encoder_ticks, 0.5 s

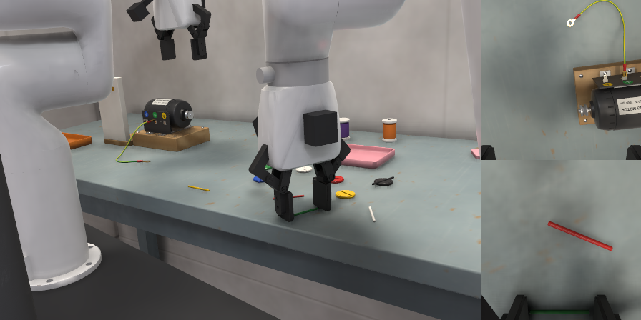R joints 64 13 -5 127 1 40 -13, 298 77 823, 0 0 -100, 95 -32 0, 50. L joints -75 -23 48 127 18 70 144, 433 470 998, 0 0 -100, 0 100 0, 89. Camera -162 -295 1049, 66 70 -28, 71 -70 -8
2777,2192,1997,3495,2064,2505,1902,50,1190,1783,2593,3488,2255,2850,3684,89

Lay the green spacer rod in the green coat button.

2778,2193,1997,3496,2064,2503,1903,43,1190,1783,2593,3488,2254,2850,3684,89
